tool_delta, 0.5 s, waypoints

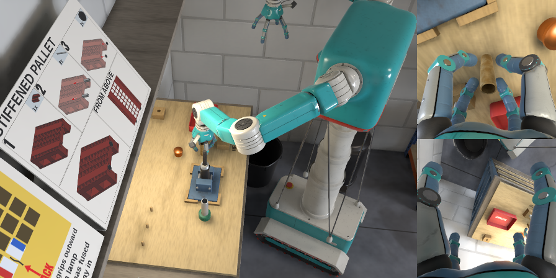R 247 1028 1507, 0 100 0, -49 0 -87, 126, tips 0 -73 123, 72 0 123, 0 72 123, -72 0 123. L -27 1330 1145, -3 100 2, -95 -2 -31, 36, tips 0 25 123, 25 0 123, 0 -25 123, -25 0 123. Base. Camera 1388, 0 74 67, 100 0 0

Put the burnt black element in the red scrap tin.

R499500500500500500500r500500500 L508505430500500500501t500500500i500500500m500500501r500500500 B500500500
